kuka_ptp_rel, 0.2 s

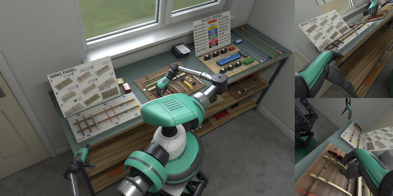R joints 85 109 -90 105 134 -69 -84, 332 -443 891, 1 8 -100, 38 92 8, 7, tips 15 36 124, 24 58 125, 6 58 126, -10 40 66, -21 39 60. L joints 49 85 -58 118 124 -36 -42, 423 205 873, -4 -36 -93, -62 74 -26, 96, tips 15 12 123, 21 -106 124, 4 -106 125, -13 -107 122, -28 -104 102. Torso joints 221. Base. Camera -156 567 2106, 34 -57 -75, -84 -55 4

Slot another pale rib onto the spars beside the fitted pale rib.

R: PTP_REL {A1 0.00, A2 -0.01, A3 0.04, A4 0.02, A5 0.00, A6 -0.01, A7 0.05}
R: GRIP(0.0)
R: SET_thumb({thumb_x 0.0, thumb_y 1.1, thumb_z 0.1})
R: SET_index({index_x 0.1, index_y -2.2, index_z 0.2})
R: SET_middle({middle_x 0.0, middle_y -2.3, middle_z 0.1})
L: PTP_REL {A1 0.01, A2 -0.02, A3 0.00, A4 0.00, A5 -0.05, A6 0.00, A7 0.05}
